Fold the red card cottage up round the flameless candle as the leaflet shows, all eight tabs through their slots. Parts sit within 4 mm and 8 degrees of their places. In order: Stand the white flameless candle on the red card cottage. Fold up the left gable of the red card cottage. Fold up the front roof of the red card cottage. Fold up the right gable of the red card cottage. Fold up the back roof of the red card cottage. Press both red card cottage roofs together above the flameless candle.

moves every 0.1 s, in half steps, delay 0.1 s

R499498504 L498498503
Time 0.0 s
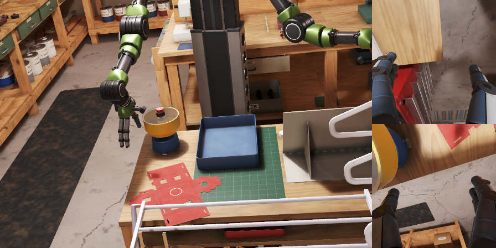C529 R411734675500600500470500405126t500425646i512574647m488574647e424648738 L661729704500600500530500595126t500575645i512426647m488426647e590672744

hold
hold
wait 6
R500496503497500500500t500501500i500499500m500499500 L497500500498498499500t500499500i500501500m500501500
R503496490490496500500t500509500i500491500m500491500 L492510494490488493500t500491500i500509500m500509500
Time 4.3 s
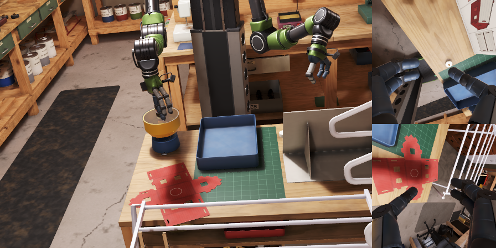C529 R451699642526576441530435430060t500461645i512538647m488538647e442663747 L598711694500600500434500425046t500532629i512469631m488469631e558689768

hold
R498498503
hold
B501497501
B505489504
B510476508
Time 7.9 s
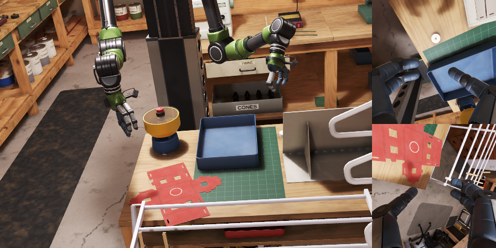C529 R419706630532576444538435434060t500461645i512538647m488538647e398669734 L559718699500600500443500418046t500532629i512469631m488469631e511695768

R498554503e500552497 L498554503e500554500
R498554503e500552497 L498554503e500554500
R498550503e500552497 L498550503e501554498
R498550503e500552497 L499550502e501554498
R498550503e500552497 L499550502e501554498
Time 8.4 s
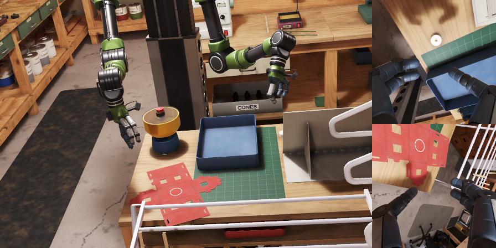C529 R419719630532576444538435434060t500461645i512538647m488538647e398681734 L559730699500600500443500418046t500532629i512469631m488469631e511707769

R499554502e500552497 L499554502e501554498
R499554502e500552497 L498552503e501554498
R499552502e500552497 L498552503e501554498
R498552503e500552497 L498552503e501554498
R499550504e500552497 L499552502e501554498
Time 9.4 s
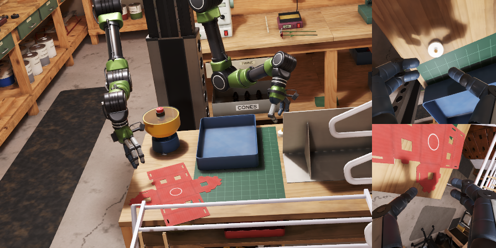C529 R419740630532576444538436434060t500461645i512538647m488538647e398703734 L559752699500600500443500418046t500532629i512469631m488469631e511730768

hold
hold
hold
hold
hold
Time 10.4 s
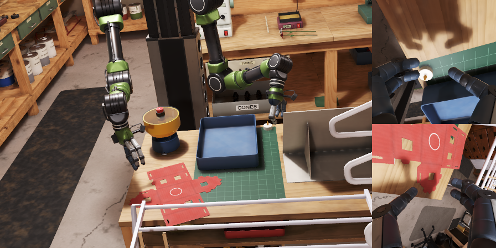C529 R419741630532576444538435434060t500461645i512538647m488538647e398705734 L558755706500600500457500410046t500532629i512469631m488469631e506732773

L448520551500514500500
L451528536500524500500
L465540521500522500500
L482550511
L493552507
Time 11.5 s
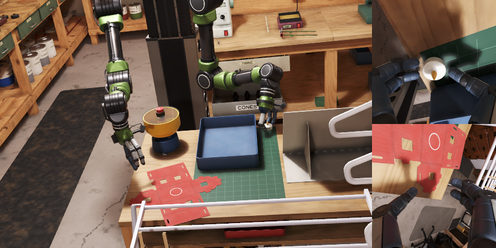C529 R419741630532576444538435434060t500461645i512538647m488538647e398704734 L549768714500600500450500413046t500532629i512469631m488469631e494732784

Lt500488500i500512500m500512500
Lt500488500i500512500m500512500
Lt500498499i500502499m500502499
Lt500497497i500502498m500502498
hold
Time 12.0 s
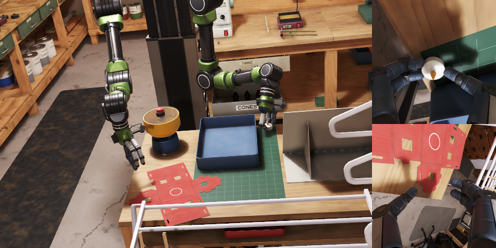C529 R419741630532576444538435434060t500461645i512538647m488538647e398704734 L549768714500600500450500413031t500524630i512476631m488477631e494732784

Lt500495498i500504499m500504499
hold
hold
L500466500500494500500
L502432494500488500500
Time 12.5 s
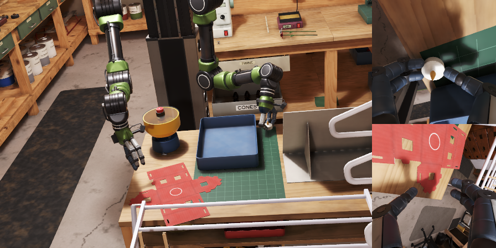C529 R419741630532576444538435434060t500461645i512538647m488538647e398704734 L549768714500600500450500413030t500524629i512477631m488477631e494732784

L504402481500476500500
L503394465499466502500
L486398445499470502500
L464408427
L437430413
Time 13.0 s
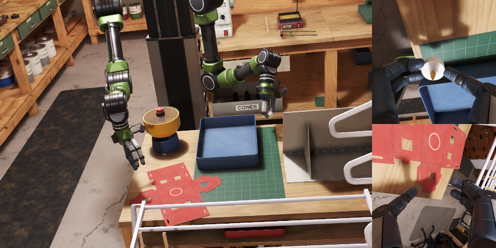C529 R419741630532576444538435434060t500461645i512538647m488538647e398704734 L548747705499600500467500406030t500524629i512477631m488477631e501732777

L418452406499504502500
L403472405499514502500
L398486406499526502500
L394494408497536500500
L393496410497542500500
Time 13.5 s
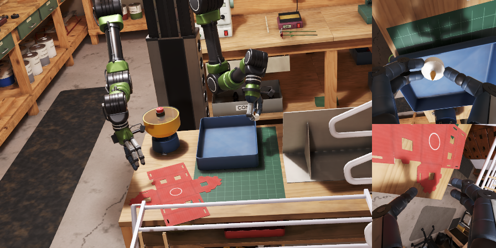C529 R419741630532576444538435434060t500461645i512538647m488538647e398705734 L531740687499600500459500409030t500524629i512477631m488477631e505732769

L391498411499546502500
L391498411499546502500
L391498411499544502500
L390496413499542502500
L387496413499542502500
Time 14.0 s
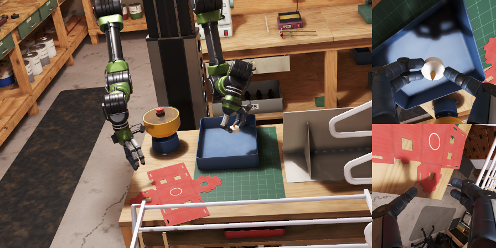C529 R419741630532576444538435434060t500461645i512538647m488538647e398705734 L509740667499600500433500426030t500524629i512477631m488477631e505729754

L387496413499540502500
L387500413497534500500
L389504415497528500500
L390514417498524499500
L390526420498520499500
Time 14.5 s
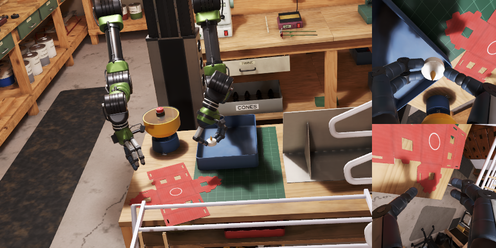C529 R419741630532576444538435434060t500461645i512538647m488538647e398705734 L486741648499600501416500446030t500524629i512477631m488477631e501722737

L392538421498520499500
L394546421497518500500
L399556422497518500500
L403564422497518500500
L409574424497516500500
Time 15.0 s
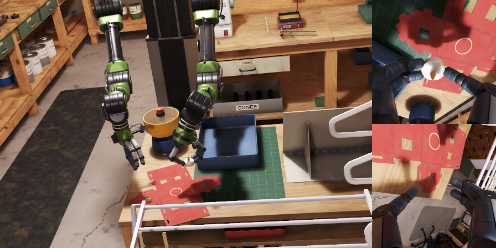C529 R419741630532576444538435434060t500461645i512538647m488538647e398705734 L464750631500600501409501458030t500524629i512477631m488477631e492713723

L420574430497516500500
L445556453
Lt500497499i500504498m500504498
L494510495
hold
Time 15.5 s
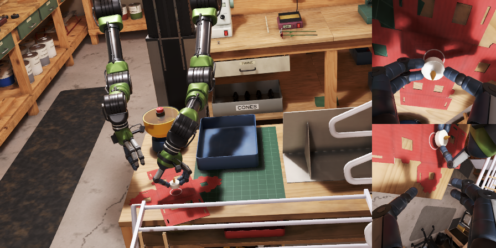C529 R419742630532576444538435434060t500461645i512538647m488538647e398705734 L451762619501600501406501466030t500524629i512477631m488477631e485700710

hold
hold
hold
hold
L502498501
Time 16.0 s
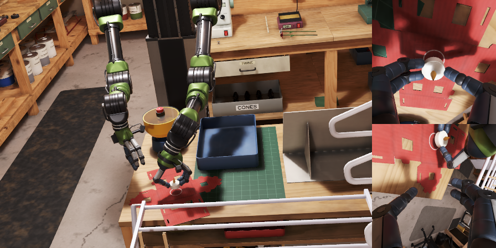C529 R419741630532576444538435434060t500461645i512538647m488538647e398705734 L451762619500600500406500466030t500524629i512477630m488477630e485701710

hold
hold
hold
L502512501
L504526501
L504532501
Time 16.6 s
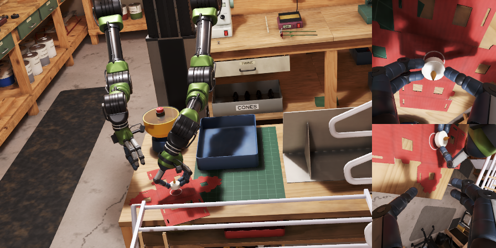C529 R419741630532576444538435434060t500461645i512538647m488538647e398705734 L451763619500600500406500466030t500524629i512477630m488477630e485700710

L503526502
L502516501
hold
L500500503
hold
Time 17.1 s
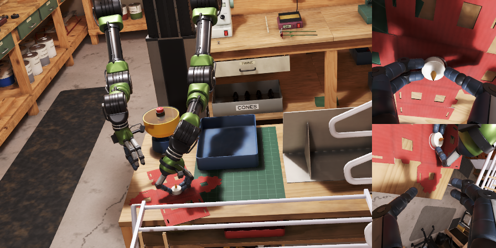C529 R419741630532576444538435434060t500461645i512538647m488538647e398705734 L452767618500600500406500466030t500524629i512477630m488477630e485699709

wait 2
Lt500497499i500502499m500502499
Lt500499500i500501500m500501500
Lt500501500i500499500m500499500
Lt500502500i500498500m500498500
Lt500504500i500496500m500496500
Lt500504500i500495500m500495500
Lt500506500i500494500m500494500
Li500495500m500495500
hold
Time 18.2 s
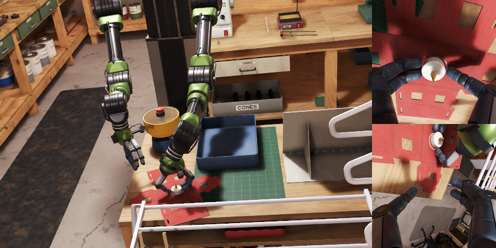C529 R419741630532576444538435434060t500461645i512538647m488538647e398705734 L452768618500600500406500466041t500530629i512472631m488472630e485699709

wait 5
L499496504
hold
hold
hold
L504458505
L514426508500502500500
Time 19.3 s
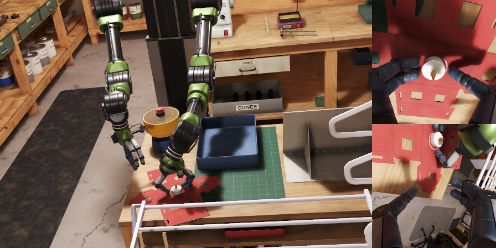C529 R419741630532576444538435434060t500461645i512538647m488538647e398705734 L452767619500600500406500466047t500532629i512469631m488469630e485700709

L553432516500504500500
L593468525500506500500
L621502534500508500500
L631516534500510503500
L633520535500510503500
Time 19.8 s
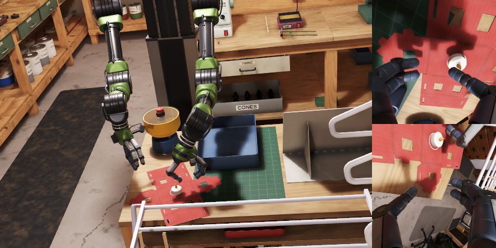C529 R419741630532576444538435434060t500461645i512538647m488538647e398705734 L470760623500600499405499470047t500532629i512469631m488469630e494707716

L626518534502510501500
L589512527
hold
hold
L500498503
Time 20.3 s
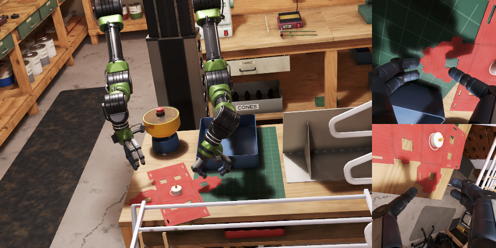C529 R419741630532576444538435434060t500461645i512538647m488538647e398705734 L487762628499600500403499474047t500532629i512469631m488469630e501711719

L499498502
hold
L499508502
L499524502498502499500
L499536502
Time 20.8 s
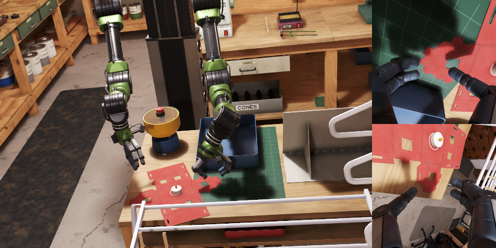C529 R419741630532576444538435434060t500461645i512538647m488538647e398705734 L487763628499600500403499474047t500532629i512469631m488469630e501711719

L499536502
L500526503
hold
hold
L499502504
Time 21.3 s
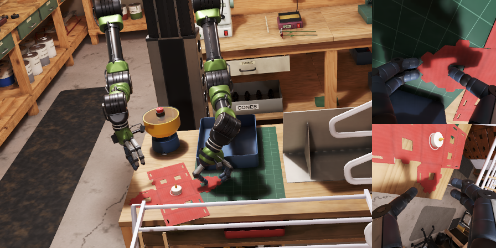C529 R419741630532576444538435434060t500461645i512538647m488538647e398705734 L487769628499600499403499475047t500532629i512469631m488469630e501711719

hold
Lt500500501
Lt500496501i500504500m500504500
Lt500489500i500512500m500512500
Lt500488500i500512500m500512500
L500502503t500488500i500512500m500512500
Lt500498498i500502498m500502498
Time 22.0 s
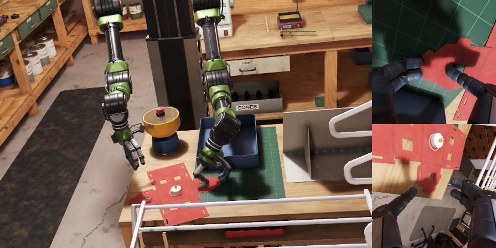C529 R419741630532576444538435434060t500461645i512538647m488538647e398705734 L487768628499600499403499475037t500528631i512474632m488474632e501711719

Lt500494496i500504497m500504497
Lt500490494i500506495m500506495
hold
L499502504500500500500i500507497m500507497
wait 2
R506502505498496499500 L500496503501500498500
